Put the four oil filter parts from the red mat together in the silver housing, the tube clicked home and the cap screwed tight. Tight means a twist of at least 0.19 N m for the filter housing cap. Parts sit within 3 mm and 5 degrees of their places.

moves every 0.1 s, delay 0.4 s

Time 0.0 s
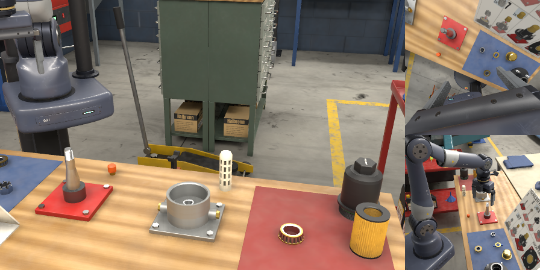C526 R400571474500600500413500450110e387478550

hold
B500502499
B501507495
B503515489
B505523483
B507530478
B508536473
B509542469
B511549464
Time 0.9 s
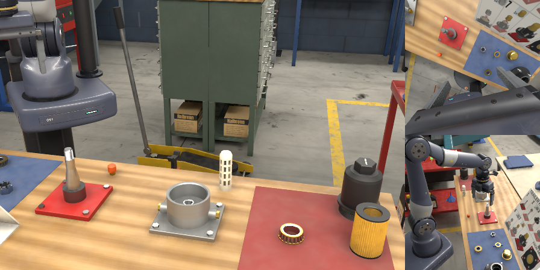C526 R402571475500600500412500452110e390478551

B513554460
R501500500 B514558457
B515562454
B515565451
B516568450
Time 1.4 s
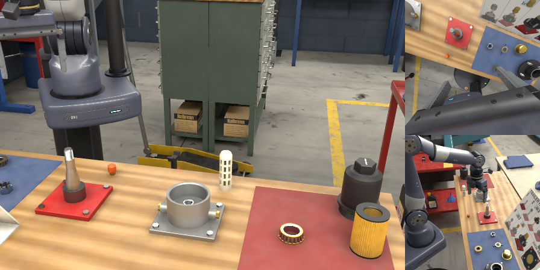C526 R413571479500600500407500463110e408478555

B517568450
B517570448
B517570447
B517569448
B516566451
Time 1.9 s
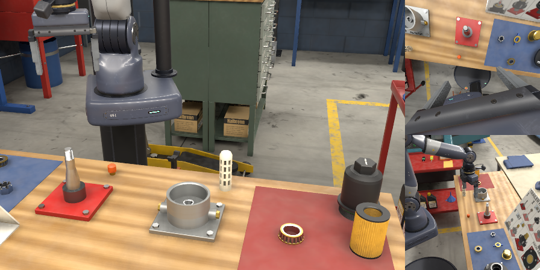C526 R429571482500600500402500478110e438478559

B515564453
B515561455
B514557458
B512553460
B510548464
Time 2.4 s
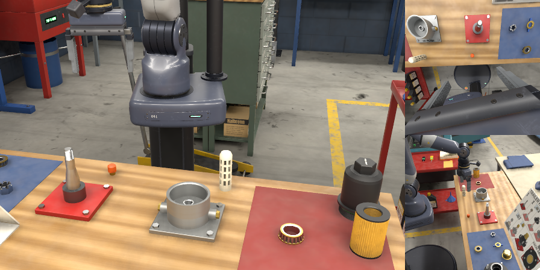C526 R449571483500600500400500499110e471478556

B509540470
B508535475
B506528480
B504520485
B503514489
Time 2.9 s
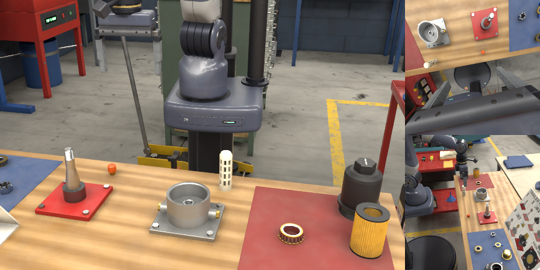C526 R464571481500600500401500514110e498478549

hold
hold
hold
hold
hold
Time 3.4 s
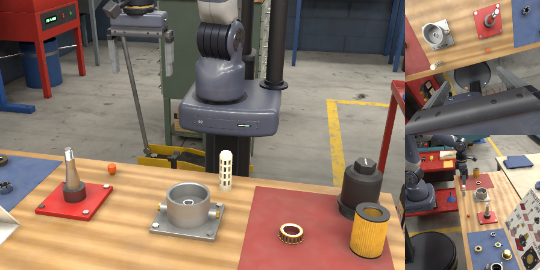C526 R470571479500600500402500520110e509478545

R492508501500500500460
R483517502500500500460
R476526503500500500460
R473533503500500500460
R473538503500500500460
R474541502500500501463
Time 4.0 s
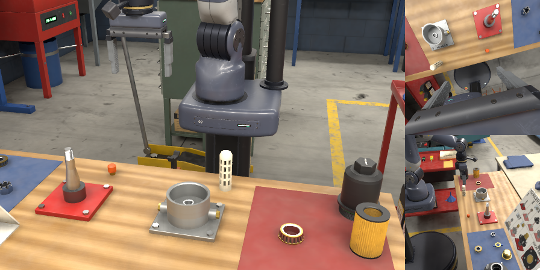C526 R469572479500600500402500520110e509478544

R478544502
R482545502
R486545502499500500500
R490543501
R494537501
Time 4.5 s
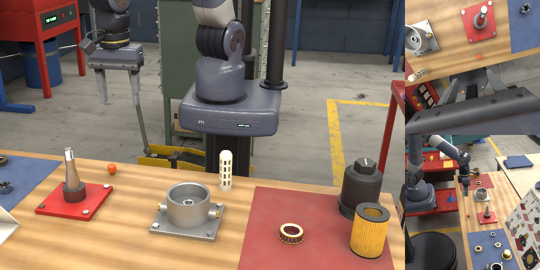C526 R454592480500600501402500520061e497482532

R497531501
R499522501
R500514501
R500507501
hold
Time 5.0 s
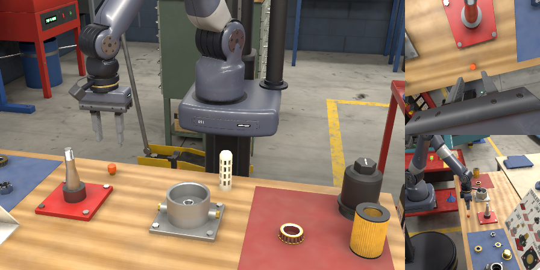C526 R447615481501600500402501520042e483490520

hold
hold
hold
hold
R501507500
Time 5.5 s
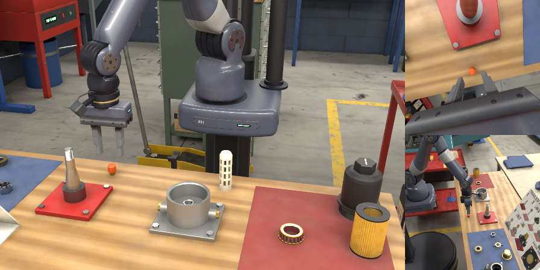C526 R447623481500600500402500520042e479494516

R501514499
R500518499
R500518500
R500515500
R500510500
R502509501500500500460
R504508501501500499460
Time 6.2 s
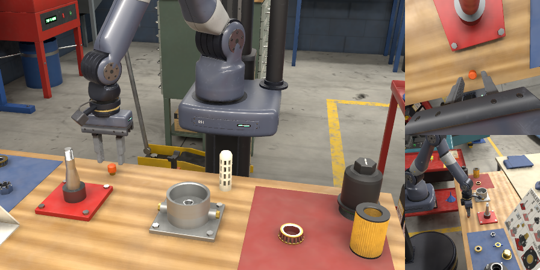C526 R447629480500600500402500520042e477496513

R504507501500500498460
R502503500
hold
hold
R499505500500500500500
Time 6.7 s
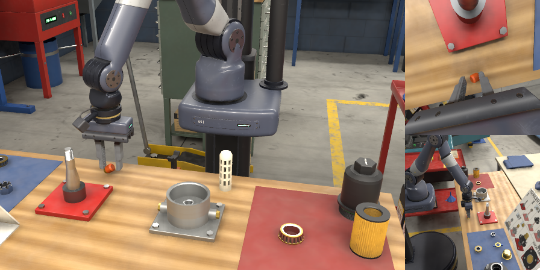C526 R447632481499600501402499520027e475499511

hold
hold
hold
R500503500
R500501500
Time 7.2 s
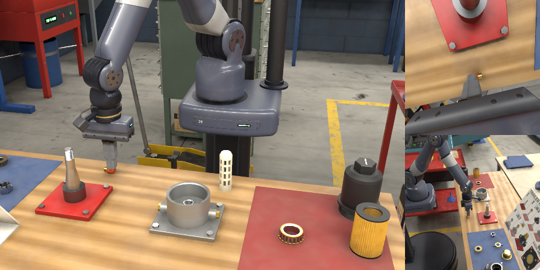C526 R447631481500600500402500520000e475498511

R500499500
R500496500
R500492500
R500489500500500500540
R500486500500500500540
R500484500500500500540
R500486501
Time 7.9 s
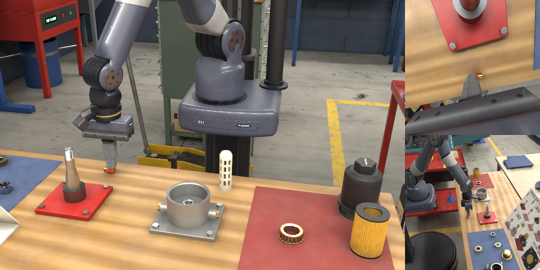C526 R447630480500600500402500520000e475498511

R500488501
R500492501
R500495500
hold
hold
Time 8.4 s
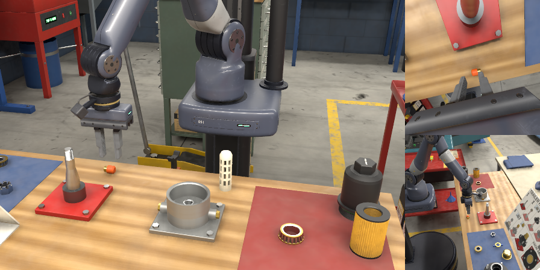C526 R447623480500600500402500520033e479494515

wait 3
R503499501503493502500
R506499502507487504500
R507500501509485505500
R506500501509485505500
R506499501509485505500
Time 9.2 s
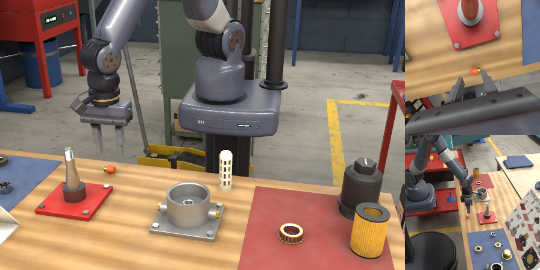C526 R447621480500600500402500520042e480493516

R506499501509485505500
R506499501510485505500
R505499501509485505500
R505499501509485506500
R505499501509485506500
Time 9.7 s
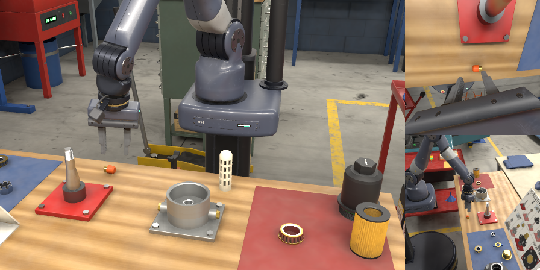C526 R450621481489598514401490493042e484493512

R505499501509486506500
R504499501509486506500
R505499500509485506500
R505498500509486506500
R504499500509486506500
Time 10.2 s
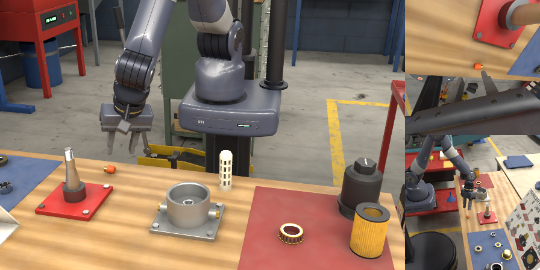C526 R453621481473593526409484463042e490495506

R504499500509486506500
R504499499509486507500
R504499499509485507500
R504500500508485506500
R504500500508486506500
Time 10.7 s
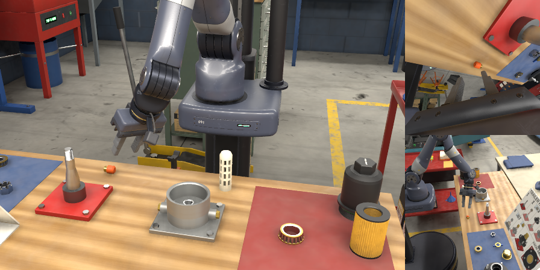C526 R456620481455584531424483437042e495496501

R504501499509486507500
R504502498509486507500
R503502499508486506500
R502503499508486506500
R502505499508488505500
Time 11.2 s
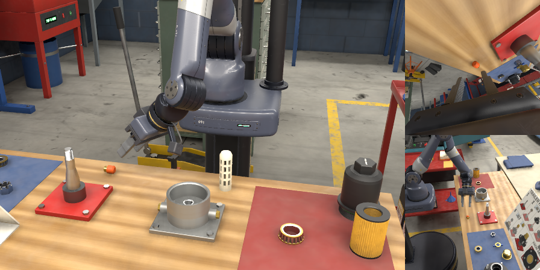C526 R458620480439573529444487418042e502499495

R501506499507491504500
R500503500504495503500
R500501501501498501500
hold
hold
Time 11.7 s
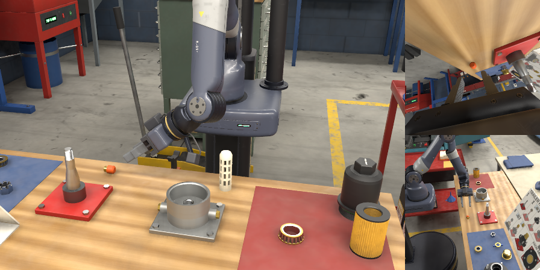C526 R460622479423560522471497404042e507505488

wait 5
R499499501
hold
hold
hold
R493504503
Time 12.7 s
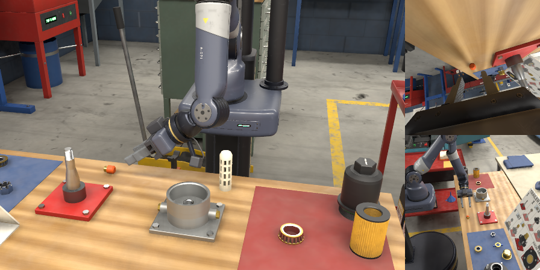C526 R460623479420557520476500403042e508507487

R486509504
R482513505
R481514505
R480513505
R481512505
R485510505
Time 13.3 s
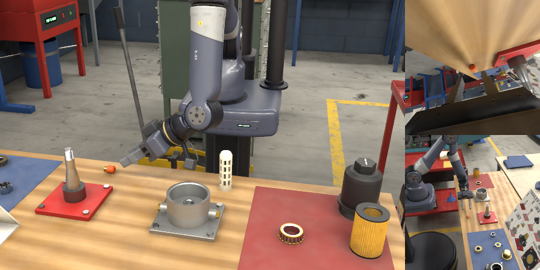C526 R456625480420557520475500403042e505508486

R491507503
R496503502
hold
hold
R500500501500500500460
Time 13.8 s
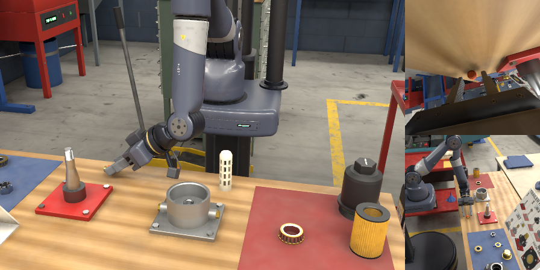C526 R446632482421557520475500403042e496514483

R500500501500500500460
R500499501500500500464
hold
hold
hold
hold
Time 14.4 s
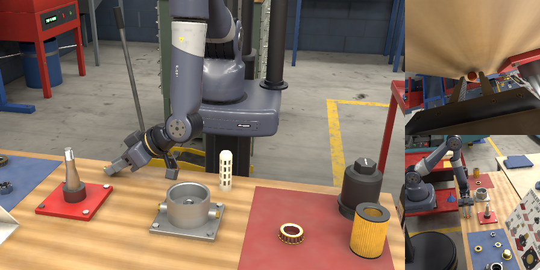C526 R446633482421557520476500403027e495515482

hold
R500489500497500500500
R499478500494502501500
R500477501490506502500
R500481501486509502500
R500484500485509501500
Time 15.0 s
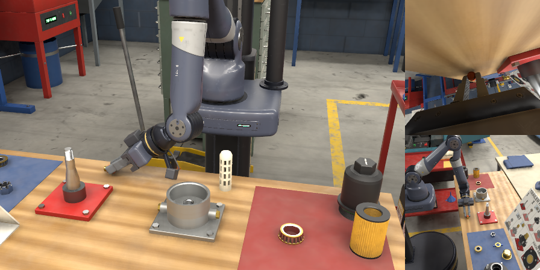C526 R446633483421557520476500403017e495515482

R500484500485510501500
R500485501485510501500
R500485501485510501500
R500485500485510501500
R501485498484510501500
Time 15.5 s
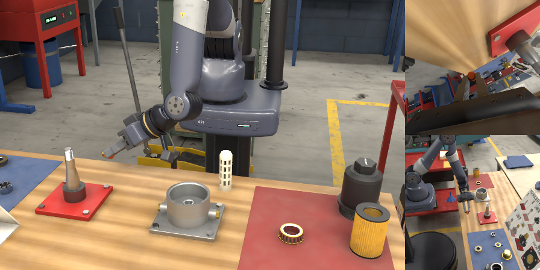C526 R446622482421560517464477410017e497505491

R503485497484509501500
R505486496485509501500
R507487494484509501500
R509489491484508500500
R511492488484507499500
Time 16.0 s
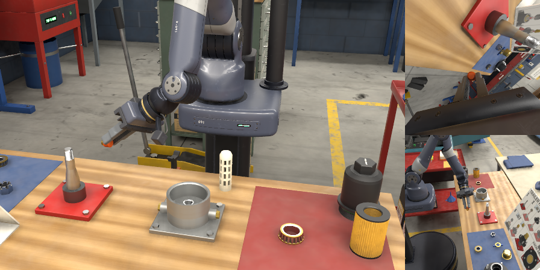C526 R446614482423562514450455426017e498497499

R513495486484508499500
R515497486484508498500
R515499486484508497500
R515500486484509497500
R515501485484509497500
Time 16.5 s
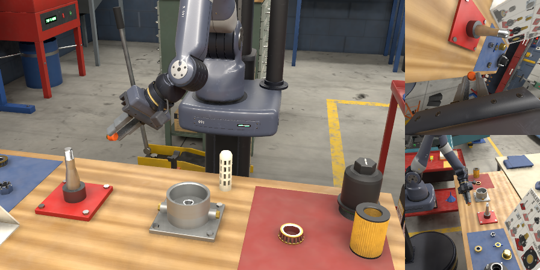C526 R451608477425566506439435455017e503492506

R515501485485509497500
R515500485485509496500
R515500485484509496500
R515500486485509496500
R515500486485510495500
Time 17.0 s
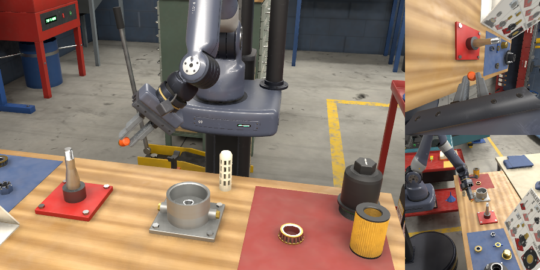C526 R460608468428570498431429486017e507491507

R515500486486510495500
R515500486486510495500
R515500486486510495500
R515500486486510494500
R514500486486510494500
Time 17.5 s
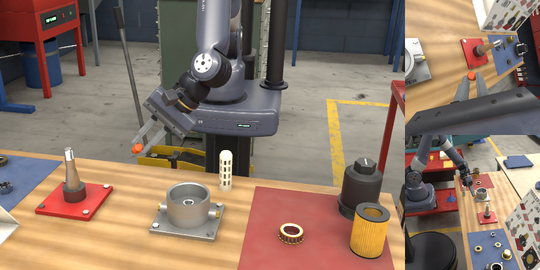C526 R468608460433573490426435520017e510490507

R515500486486510494500
R515500486487511493500
R515500486487511493500
R515500486487511493500
R514500486488511493500
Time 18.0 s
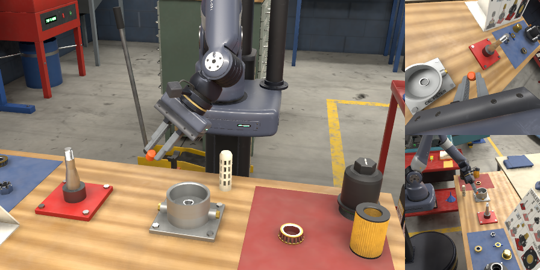C526 R476608452438577483427452549017e513490506

R515500486488511493500
R515500486488511493500
R515500486487511492500
R515502486488512491500
R515504487490511492500
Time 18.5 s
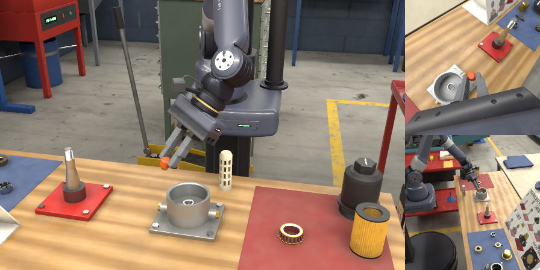C526 R485608444444579477436476573017e516491505

R513507488494506495500
R509510492
R505507496500499500500
R501502499
hold
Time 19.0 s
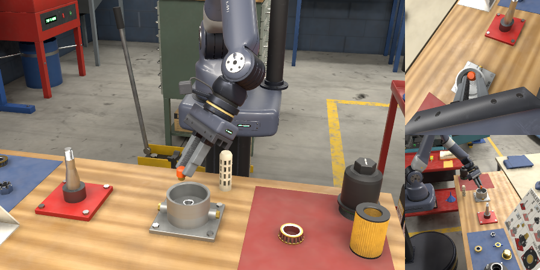C526 R493610436450582471451500587017e518493503

hold
hold
hold
hold
R501506501
R502513501
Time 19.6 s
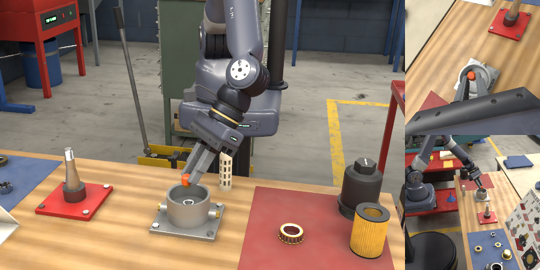C526 R495612434450582471450501587017e520495500

R502516501
R500515501
R499513501
R499511501
R500508501
R500506501
R500505501
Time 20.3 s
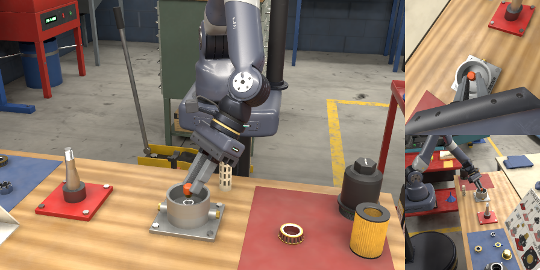C526 R496618435450582471450501587017e520498496

R499504501
hold
hold
R500501501501500500510
R500501501501500500508
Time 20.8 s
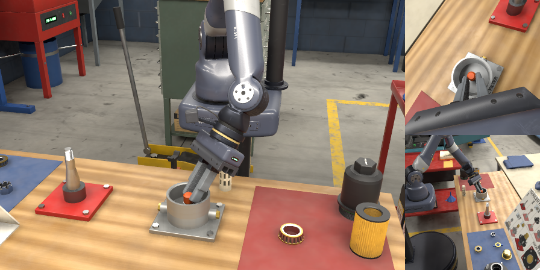C526 R496623434450582471450501587017e521501492

hold
hold
hold
hold
R499491501
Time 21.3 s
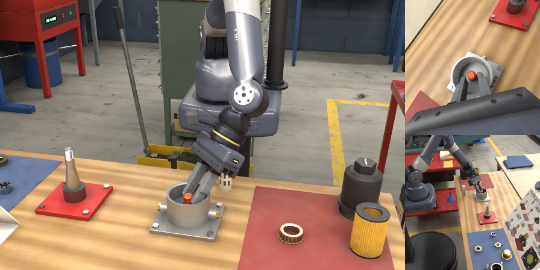C526 R496624435450582472450500587025e521501492

R498484501
R497483501504502497500
R496488501509504494500
R496489500511504491500
R497491501512503488500
R499492501511502485500
R500492500509501484500
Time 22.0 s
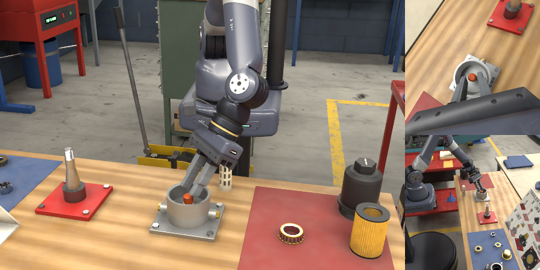C526 R495618435452584476452498588025e520498495

R500492500506499484500
R500492500505498483500
R501492500503498482500
R501493500502498483500
R500496500501498489500
